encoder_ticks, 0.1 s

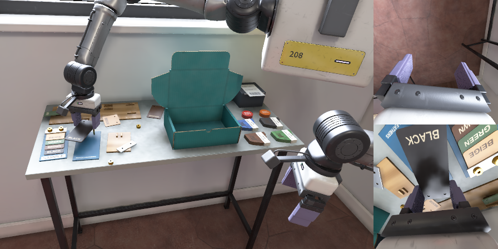R joints 42 101 -94 93 102 -37 -21, 205 -686 860, 2 1 -100, 10 -100 -1, 56. L joints 54 13 -68 103 -121 99 -7, 443 -36 963, 2 -16 -99, -100 -9 0, 94. Torso joints 397. Base. Camera 900 -199 1395, -82 -16 -54, -25 97 8
2521,3201,975,3102,3207,1625,1811,56,2666,2200,1278,3226,667,3176,1970,94,397,0,0,2048

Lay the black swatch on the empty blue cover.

2518,3181,976,3092,3189,1622,1662,45,2666,2200,1278,3225,667,3176,1970,94,397,0,0,2048
